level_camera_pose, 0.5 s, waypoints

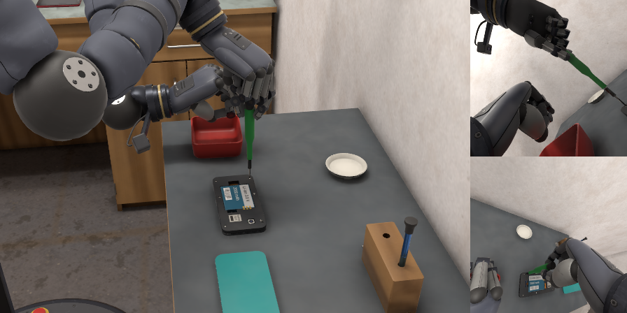R 18 469 831, 0 100 -6, 94 -2 -35, 1, tips 15 37 124, 16 61 125, 7 45 63, -10 43 56, -22 42 51. L 20 528 946, 85 49 20, -51 86 5, 0, tips 21 -44 81, 17 -48 124, 6 -44 74, -10 -40 66, -23 -38 60. Base. Camera 1489, 0 56 83, 100 1 0
R504617458500600494594498465001t500500500i500500500m500500500r500500500l500500500 L505632487585549520449586505000t500500500i500500500m500500500r500500500l500500500 B500500500

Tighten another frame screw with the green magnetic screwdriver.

R505616458500600494598499480000t503519493i503483494r500499500l501499501 Li500500501m500500501
